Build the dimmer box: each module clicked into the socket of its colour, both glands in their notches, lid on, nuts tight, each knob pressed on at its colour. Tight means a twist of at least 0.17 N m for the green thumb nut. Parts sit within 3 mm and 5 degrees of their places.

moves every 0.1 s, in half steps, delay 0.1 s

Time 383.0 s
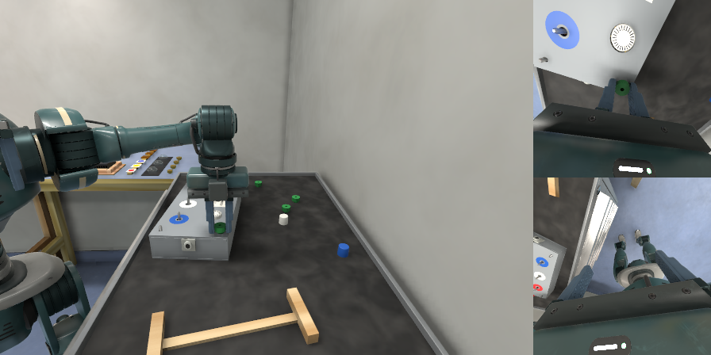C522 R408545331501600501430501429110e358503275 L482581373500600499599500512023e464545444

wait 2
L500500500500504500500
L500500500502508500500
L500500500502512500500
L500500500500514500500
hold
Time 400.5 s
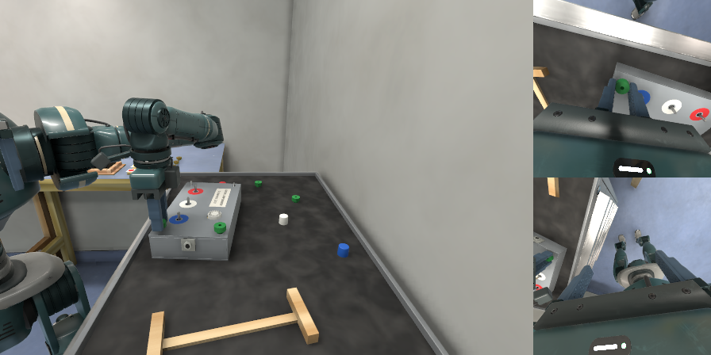C522 R408545331501600501430501429110e358502275 L452579374500600500503500600023e463546445

L500500500500618500500
L500500500500616500500
L500500502500616500500
L500500502500616498500e496496502
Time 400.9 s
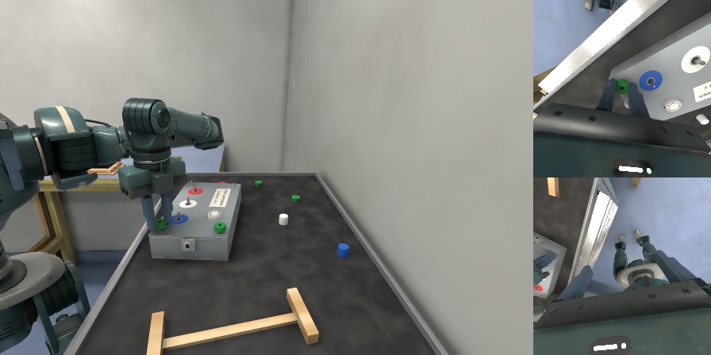C522 R408545331501600501430501429110e358502275 L452579374500600500576500565023e463547445

L500500502500616498500
L500500502500618500500
L500500502500618500500
L500500502500616498500
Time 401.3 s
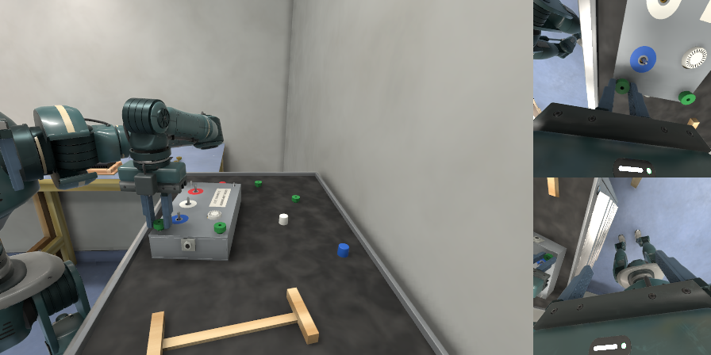C522 R408545331501600501430501429110e358502275 L452579374500600500599500487023e463547445

L500500502500616498500
L502500502500616498500
L502500502500618498500
L502502502500618498500
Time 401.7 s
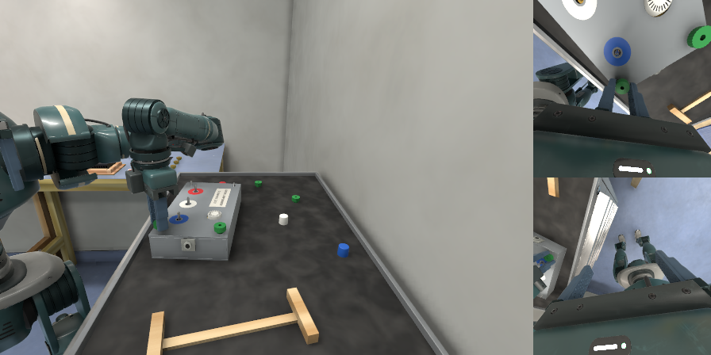C522 R408545331501600501430501429110e358502275 L451579374500600500557500418023e463547445

Re500502500 L502502502500616498500e498496502
L502502500500616500500
L502502500500616500500
L502502500500616500500
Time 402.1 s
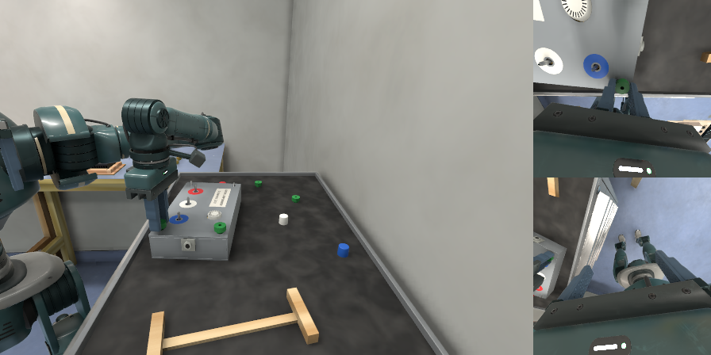C522 R407545331501600501430501429110e358502275 L451579374500600500487500401023e463547445

L502502500500616500500
L502502500500618500500
L502502500500614500500
L502502500500594500500
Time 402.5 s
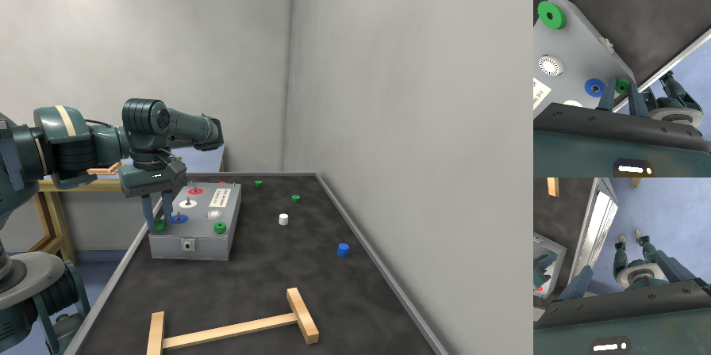C522 R407544331501600501430501429110e358502275 L452579374500600500412500452023e463548445

L500500500500568500500
L500500500500538500500
hold
hold
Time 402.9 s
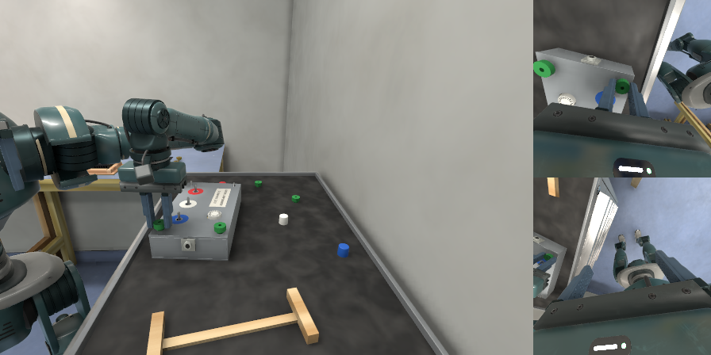C522 R408545331501600501430501429110e358502275 L452579374500600500400500501023e464548445

hold
L500500500498476500510
Re500502500 L500500500498450500506e496492504
L500500500500420500500
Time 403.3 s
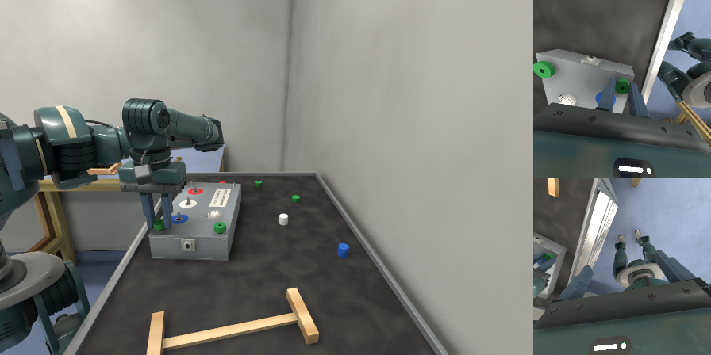C522 R408545331501600501430501429110e358502275 L452579374500600500400500496027e463548445

L500500500500398500500
L500502500500386500500
L500500500500384500500
L500500500500384502500
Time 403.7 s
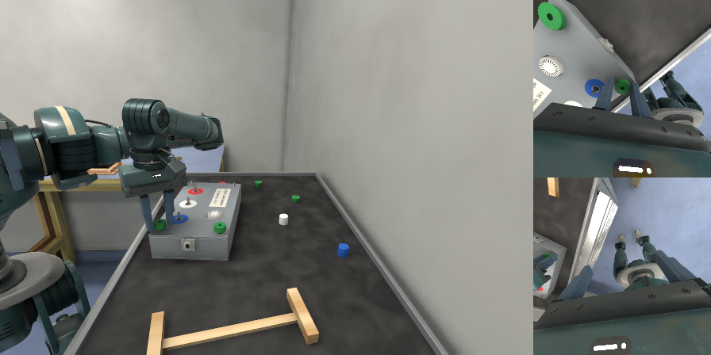C522 R408544331501600501430501429110e358502275 L452579374500600500424500435029e463547445

L500500500500382502500
L500500500500382500500
L500500500500384500500
Re500500502 L500500498500384500500e498492504
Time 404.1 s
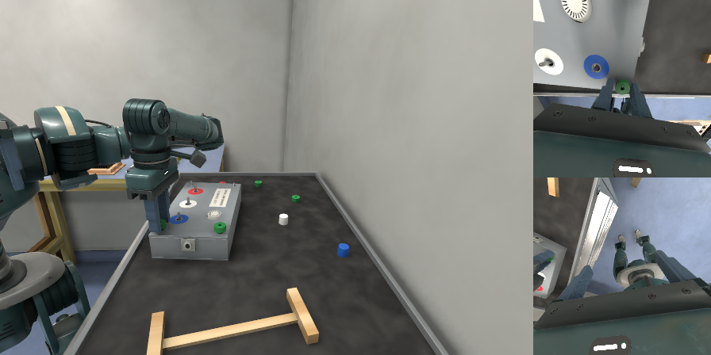C522 R408545331501600501430501429110e358502275 L452579374500600500498500400029e463548445

L500500500498384500500
L500500500500384500500
L500500500500384500500
L500500500500382500500
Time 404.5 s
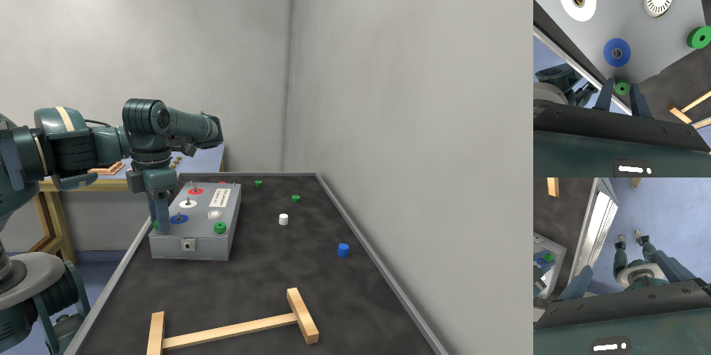C522 R408545331501600501430501429110e358503275 L452579374500600500572500431029e463547446

L500500500500382500500
L500500500500384500500
L500500500500384500500
L500500500498384500500
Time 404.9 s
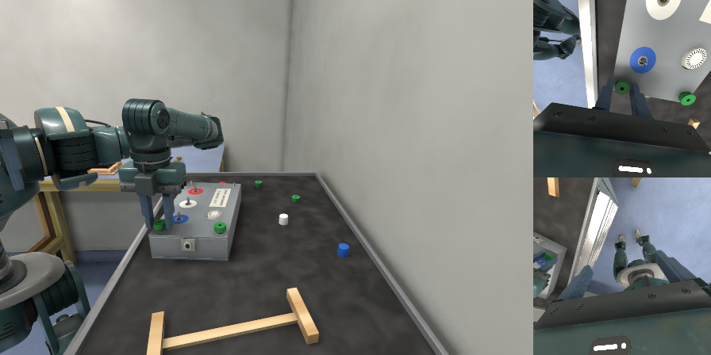C522 R408545331501600501430501429110e358503275 L452579374500600500600500497029e463547445

L500500500498384500500
L500500500500384500500
L500500500500384502500
L500500500500384502500
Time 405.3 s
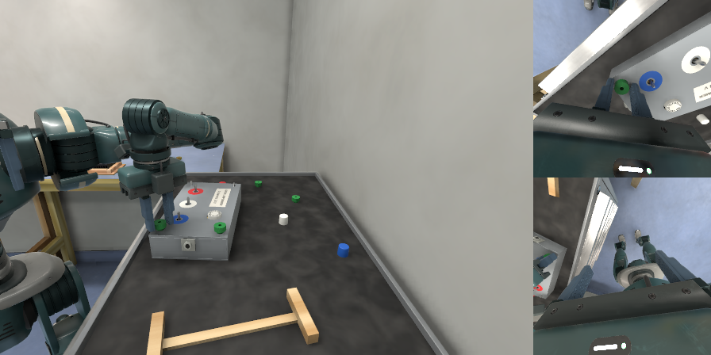C522 R408544331501600501430501429110e358503275 L452579374500600500562500579029e463547445

L500500500500382500500e496494502
L500500500500382500500
L500500500500384500500
L500500500500384502500
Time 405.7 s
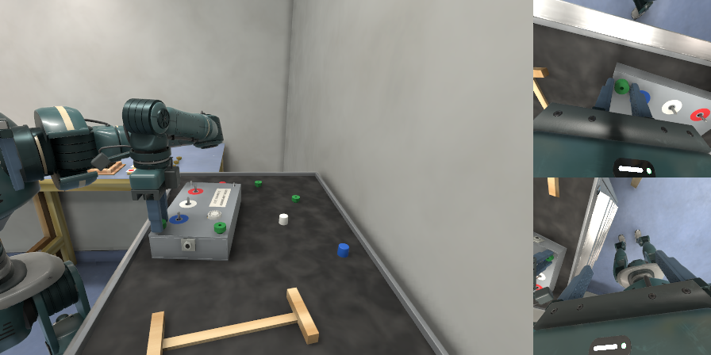C522 R408544331501600501430501429110e358502275 L452579374500600500493500600029e463546446

L500500500500388500500
L500500500500406500500
L500500500500436500483
L500500500500486500500
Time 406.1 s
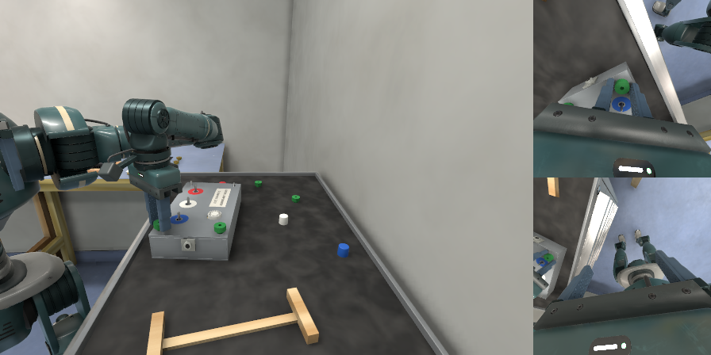C522 R408545331501600501430501429110e358502275 L452579374500600500419500559029e463546446

L500500500500534500500
L500500500500576500500
L500500500500602500500
L500500500500614500500
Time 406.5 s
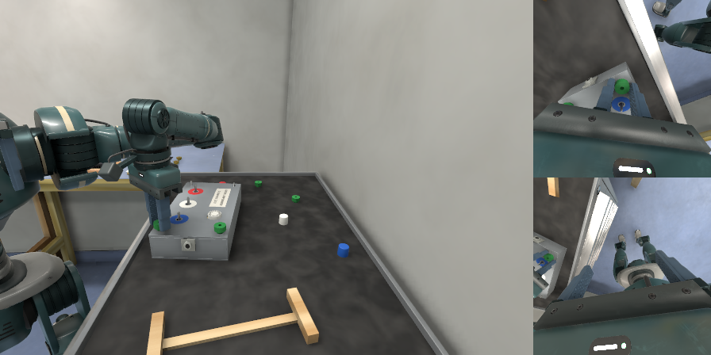C522 R408545331501600501430501429110e358502275 L452579374500600500429500570024e463546446

Re500502500 L500500500500618500500e500496500
L500500500500618500500
L500500500500616498500
L500500500500616498500
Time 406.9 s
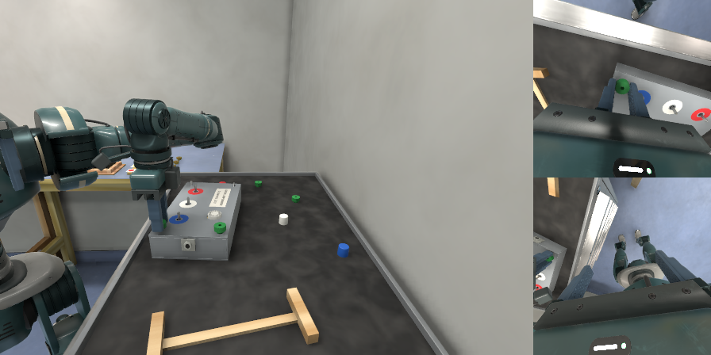C522 R408545331501600501430501429110e358503275 L452579374500600500504500600023e463546446

L500500500500616498500
L500500500500618500500
L500500502500618500500
L500500502500616498500
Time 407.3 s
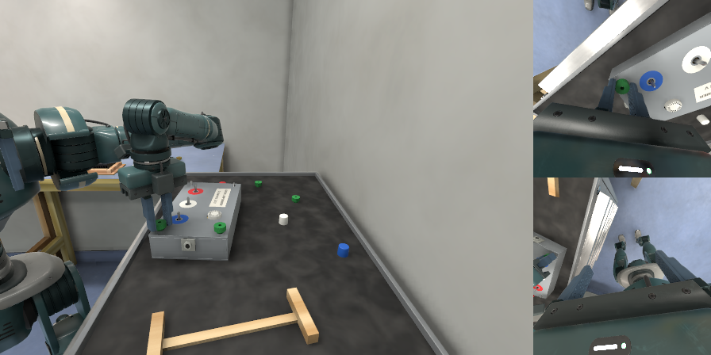C522 R408545331501600501430501429110e358503275 L452579374500600500577500564023e463547445

L500500502500616498500
L500500502500616498500
L500500502500616498500e498496502
L500500502500616498500
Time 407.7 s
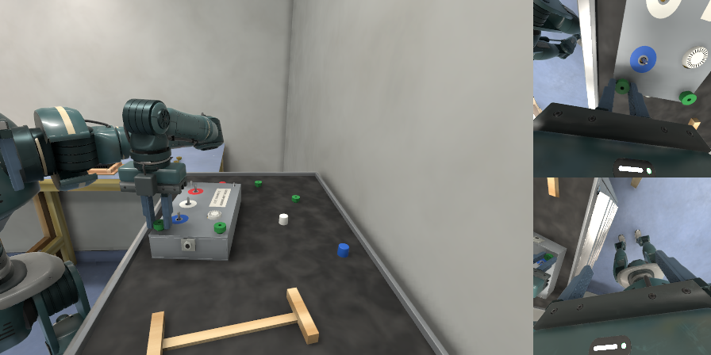C522 R408545331501600501430501429110e358503275 L452579374500600500600500497023e463547445

L500500502500618498500
L502500502500618498500
L502500502500616498500
L502500502500616498500
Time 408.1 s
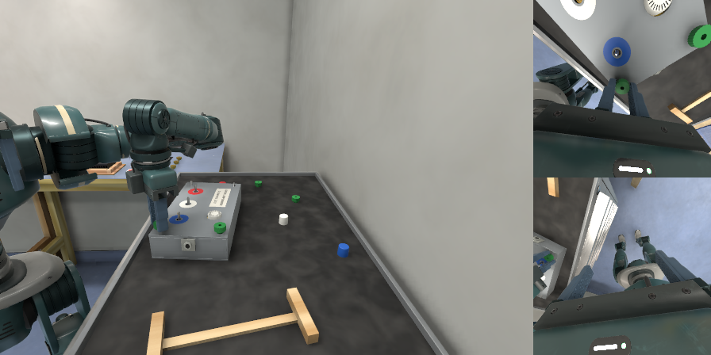C522 R408545331501600501430501429110e358502275 L451580374499600500556500417023e463547445

L502500502500616498500
L502500500500616498500
Re498500500 L502500500500616498500e498496502
L502500500498618498500
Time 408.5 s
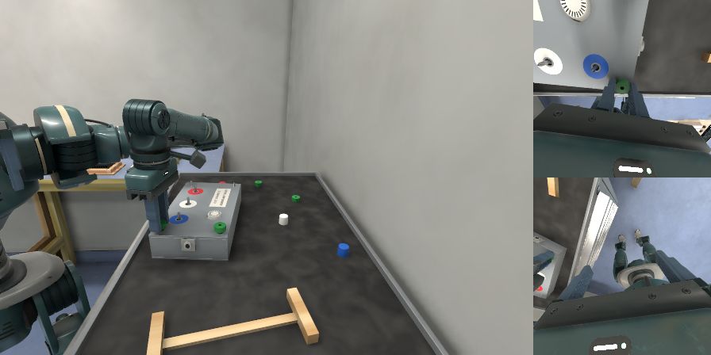C522 R408545331501600501430501429110e358502275 L451580374499600500487500401023e463548445

L502500500498618498500
L502500500500616498500
L502500500500612500500
L502500500500594500500
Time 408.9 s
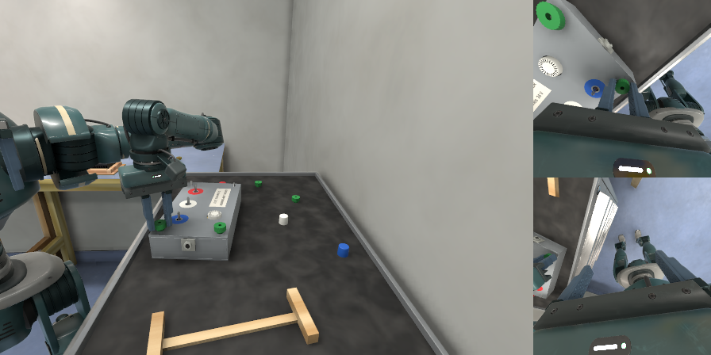C522 R408544331501600501430501429110e358502275 L451580374500600500412500452023e463548445

L502500500500570500500
L500500500500538500500
hold
hold
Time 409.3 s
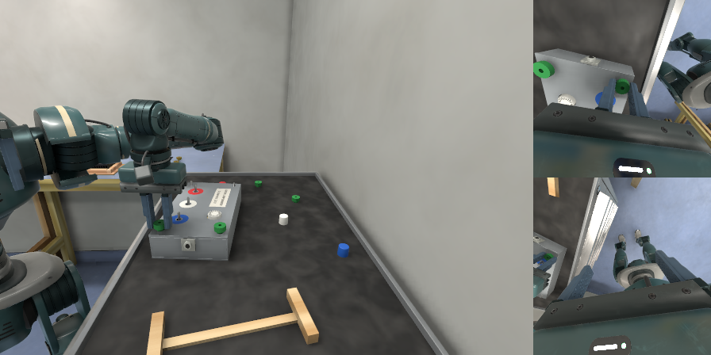C522 R408544331501600501430501429110e358502275 L452580374500600500400500502023e463548445

hold
L500500500500476500510
L500500500500450500506
L500500500500420500500
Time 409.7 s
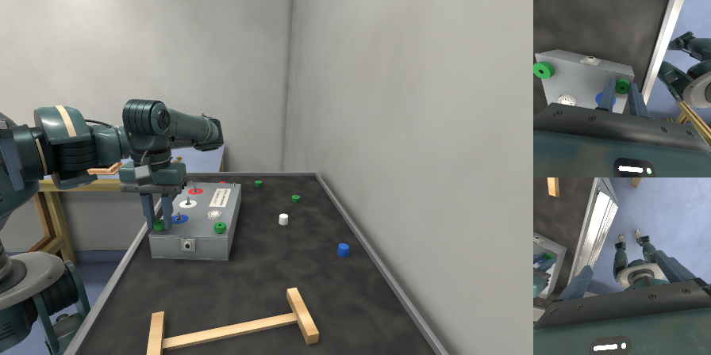C522 R408545331501600501430501429110e358502275 L452580374500600500400500497024e463548445

L500500500500398500500
L500500500500386500500
L500500500500384500500
Re500502500 L500500500500382500500e498492504
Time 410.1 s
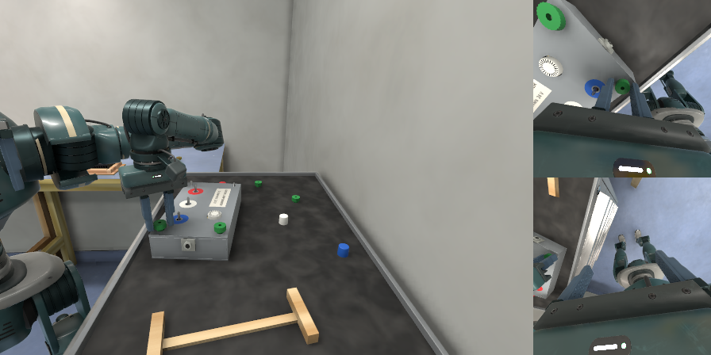C522 R408545331501600501430501429110e358502275 L452580374500600500424500435029e463548445

L500500500498382500500
L500500500498382500500
L500500500500384500500
L500500498500384500500
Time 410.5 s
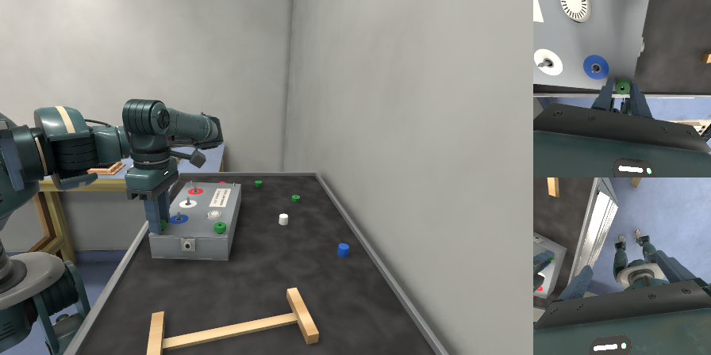C522 R408545331501600501430501429110e358502275 L452580374500600500498500400029e463547446

L500500498500384502500
L500500500500384502500
L500500502500384500500
L500500500500382500500
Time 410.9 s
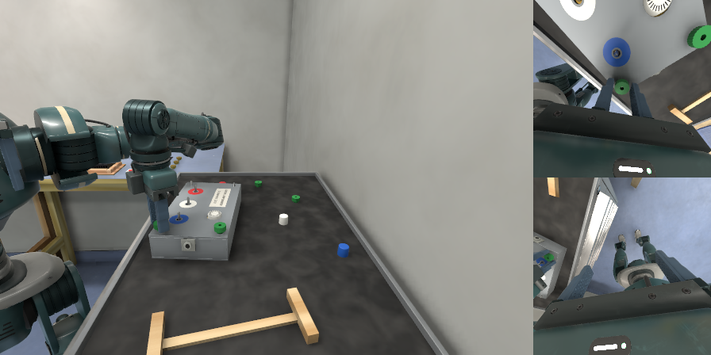C522 R408545331501600501430501429110e358502275 L452580374500600500572500431029e463547445

L500500500500382500500
L500500500500384500500
L500500500500384500500
Re500500502 L500500500500384500500e496492504
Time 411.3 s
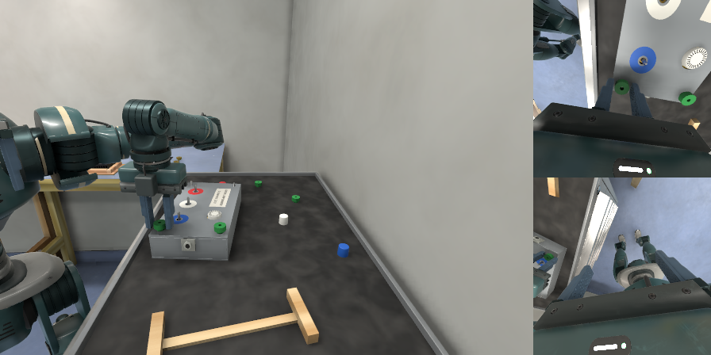C522 R408545331501600501430501429110e358502275 L452580374500600500600500497029e463547445

L500500500500384500500
L500500500498382500500
L500500500498382500500
L500500500500384500500
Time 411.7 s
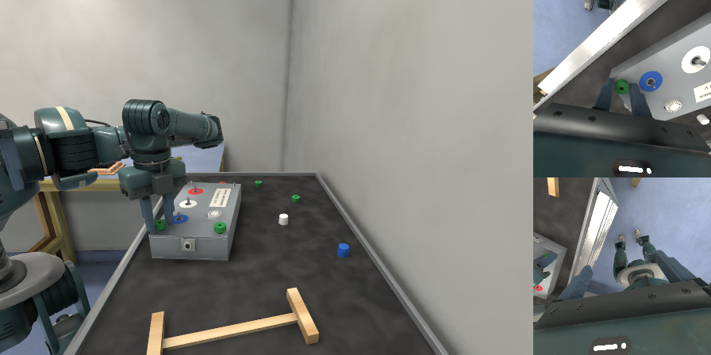C522 R408545331501600501430501429110e358502275 L452580374500600500562500579029e463546446

L500500500500384500500
L500500500500384502500
L500500500500384502500
L500500500500382500500
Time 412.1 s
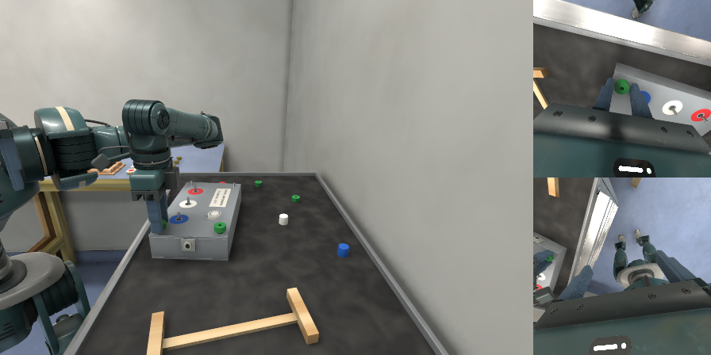C522 R408545331501600501430501429110e358502275 L452580374500600500483500599029e463546446

L500500500500386500500
L500500500500406500500
L500500500500436500483
L500500500500486500500
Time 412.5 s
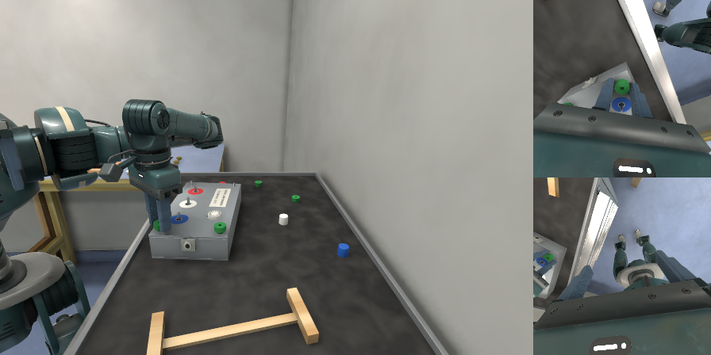C522 R408545331501600501430501429110e358502275 L452580374500600500419500558029e463547446

L500500500500534500500
L500500500500578500500
L500500500500604500500e496496502
L500500500500614500500
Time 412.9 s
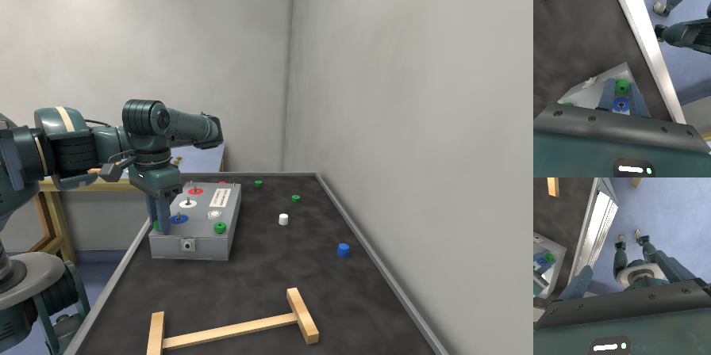C522 R408545331501600501430501429110e358502275 L452580374500600500429500570023e463547446

L500500500500616500500
L500500500500616500500
L500500500500618498500
L500500500500618498500
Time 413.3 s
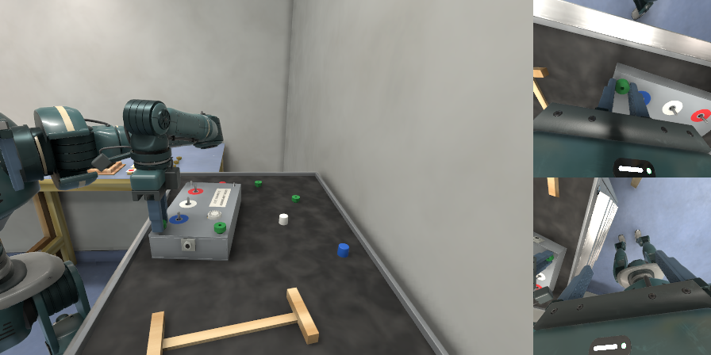C522 R408545331501600501430501429110e358502275 L452580374500600500503500600023e463546446

L500500500500616498500
L500500500500616498500
L500500502500616498500
L500500502500618498500e498496502
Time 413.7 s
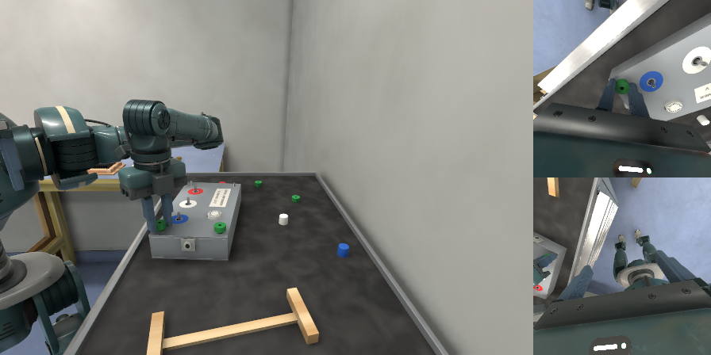C522 R408545331501600501430501429110e358502275 L452580374500600500576500565023e463547446

L500500502502618498500
L500500502502616498500
L500500502502616498500
L500500502500616498500
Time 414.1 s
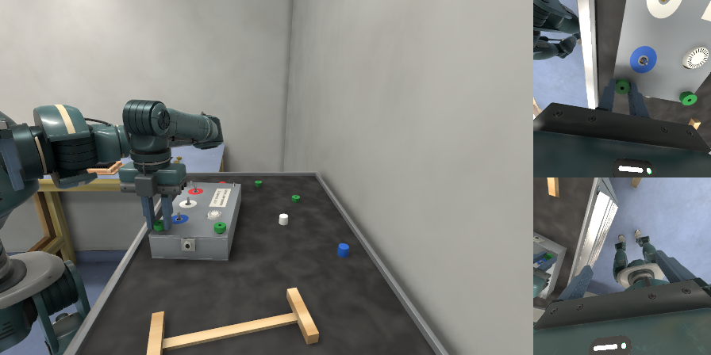C522 R408545331501600501430501429110e358502275 L452580374500600500599500487023e463547446

L500500502500616498500
L502500502500616498500
L502500502500618498500
L502500502500618498500
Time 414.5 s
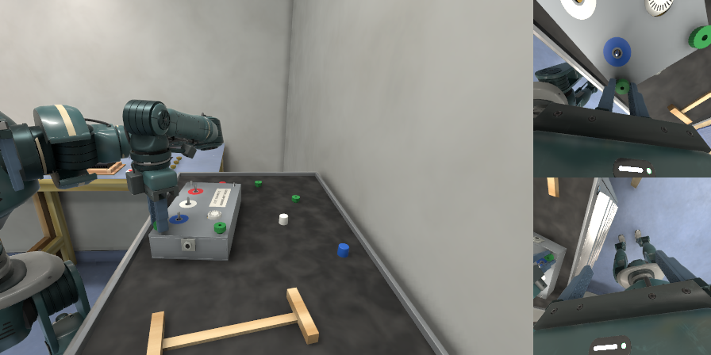C522 R408545331501600501430501429110e358502275 L451580374499600500565500424023e463547445

Re498500500 L502500500500616498500e498494502
L502500500500616498500
L502500500500616498500
L502500500500616498500
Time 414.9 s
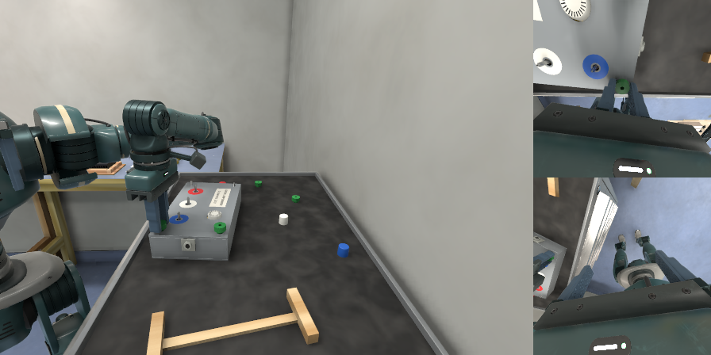C522 R407545331501600501430501429110e358502275 L451580374499600500477500403023e463547445

L502500500498618498500
L502500500500618498500
L502500500500612498500
L502500500500592500500
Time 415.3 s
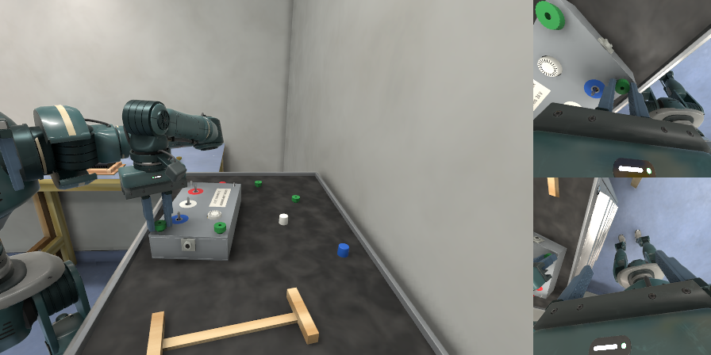C522 R408544331501600501430501429110e358502275 L452580374500600500412500452023e463548445

L500500500500568500500
L500500500500538500500
hold
hold
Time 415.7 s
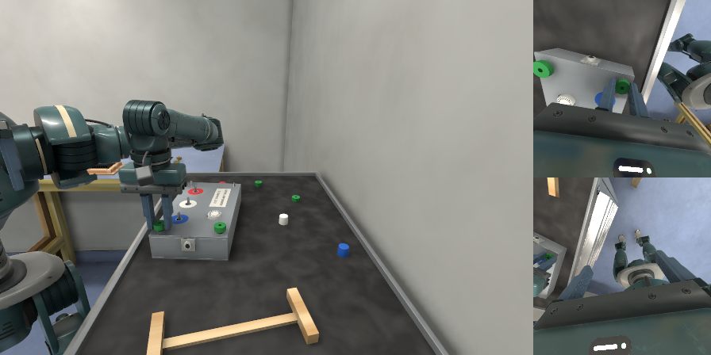C522 R408545331501600501430501429110e358502275 L452580374500600500400500501023e463548445

L500500500500500500500
L500500500500496500510
L500500500500478500506
L500500500500452500500
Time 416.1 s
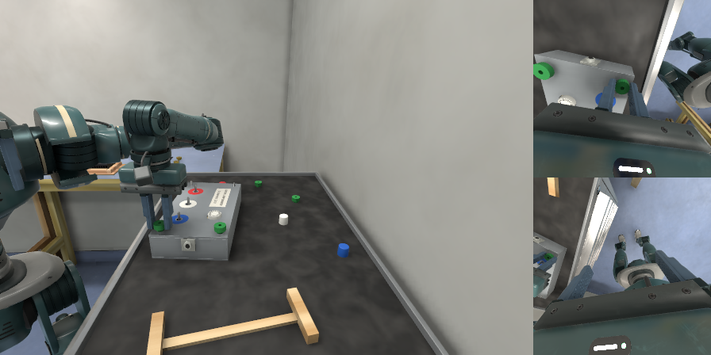C522 R408545331501600501430501429110e358502275 L452580374500600500400500501027e463548445

L500500500500422500500
L500500500500398500500
L500500500500388500500
L500500500500386500500
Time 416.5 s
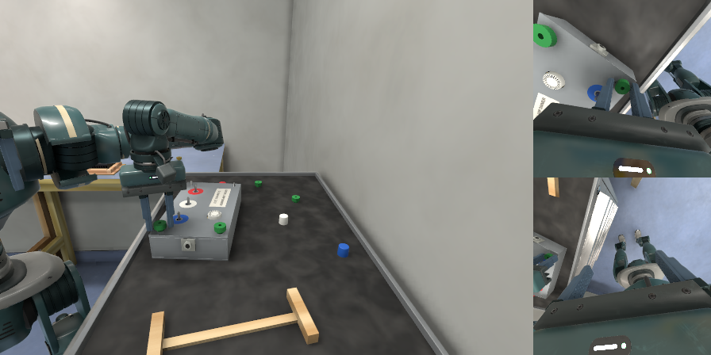C522 R408545331501600501430501429110e358502275 L452580374500600500412500452029e463548445

Re500502500 L500500500500384500500e498492502
L500500500500384500500
L500500500498384500500
L500502500498384500500
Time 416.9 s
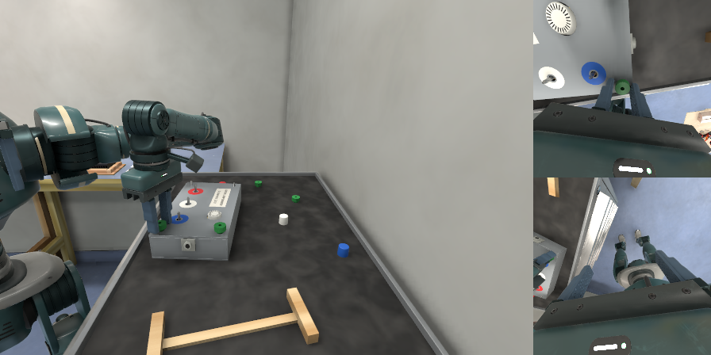C522 R408545331501600501430501429110e358502275 L452580374500600500476500403029e463547445

L500500500500384500500
L500500500500386502500
L500500498498386502500
L500500500500384500500
